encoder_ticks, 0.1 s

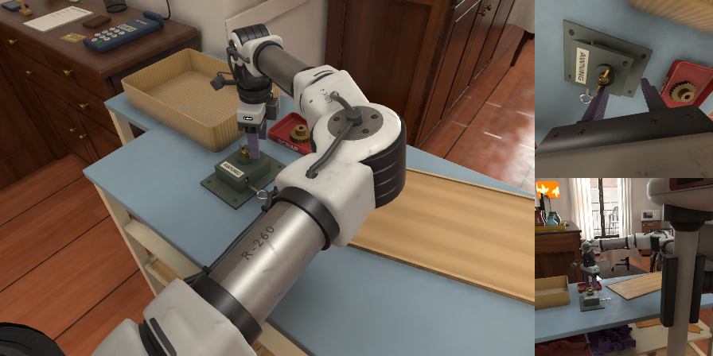R joints 3 99 -98 75 -79 84 -51, 745 349 75, 0 1 -100, 84 54 1, 57. Torso joints 576. Base. Camera 340 -130 576, 48 54 -70, 72 -70 -5
2081,3171,935,2907,1145,3003,1468,57,576,0,0,2048

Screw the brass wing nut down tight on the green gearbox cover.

2077,3174,936,2941,1147,3002,1504,58,576,0,0,2048
